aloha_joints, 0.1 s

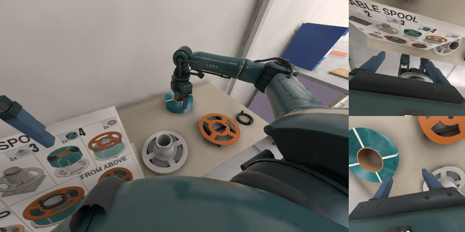R joints 83 52 -81 95 -93 94 -45, 488 -269 120, 0 1 -100, -100 3 0, 78. L joints 119 50 -81 125 -56 103 -99, 300 170 314, 0 0 -100, 0 -100 0, 110. Torso joints 407. Base. Camera 101 -37 486, 62 -32 -72, -46 -89 0
[2.085, 0.865, -1.420, 2.173, -0.971, 1.806, -1.734, 1.00, 1.445, 0.906, -1.411, 1.662, -1.631, 1.633, -0.789, 0.71, 0.407, 0.000, 0.000, 0.000]

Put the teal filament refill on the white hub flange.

[2.085, 0.865, -1.420, 2.173, -0.971, 1.807, -1.734, 1.00, 1.452, 0.877, -1.408, 1.464, -1.642, 1.630, -0.951, 0.71, 0.407, 0.000, 0.000, 0.000]
